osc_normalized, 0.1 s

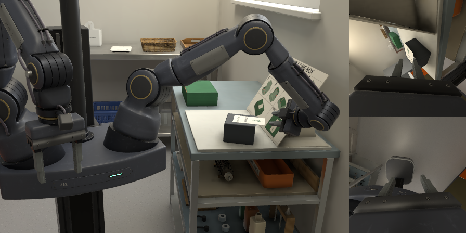R 309 -95 167, 0 0 -100, 22 -98 0, 70. L 119 635 129, -93 0 -36, 31 -48 -82, 26. Base. Camera 1061 -156 554, -86 38 -34, 40 92 2

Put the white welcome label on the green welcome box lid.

[0.000, 0.000, 0.000, 0.000, 0.000, 0.000, -0.27, -0.024, 0.004, -0.055, 0.172, 0.116, 0.026, 0.53, 0.000, 0.000, 0.000]
